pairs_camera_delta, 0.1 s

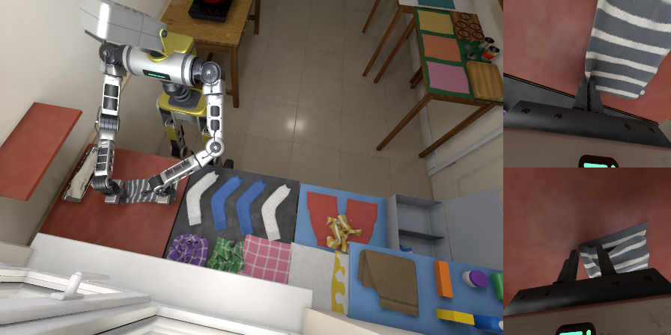R -636 156 1220, -2 43 90, 3 -90 43, 33. L -402 159 1224, -1 43 90, 2 -90 43, 3. Base. Camera 1980, 2 -44 -90

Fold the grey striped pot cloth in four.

R: position x=+1 y=+5 z=-5 rotation rx=-1.4 ry=-0.1 rz=+0.0 grip=+7 | L: position x=+0 y=+5 z=-6 rotation rx=-1.5 ry=+0.0 rz=+0.2 grip=+27 | base forward=+0 left=+0 turn_left=+0.0
